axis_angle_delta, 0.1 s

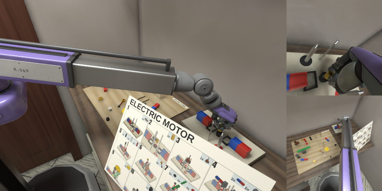R 804 -476 75, 1 1 -100, 72 -69 0, 2, tips 14 38 121, 25 61 123, 6 50 122, -8 29 64, -17 31 56. Base. Camera 285 -751 584, 41 72 -57, 86 -51 -3

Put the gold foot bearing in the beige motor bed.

position: 0.0 -0.1 -0.6; rotation: -0.34 -0.94 0.00 1.9; gripper: 0.0; thumb: 0.4 0.8 -0.3; index: -0.3 -0.9 -0.2; middle: 0.0 0.3 0.1; ring: 0.0 0.0 -0.1; little: 0.1 0.0 0.1
base: 0.0 0.0 0.0
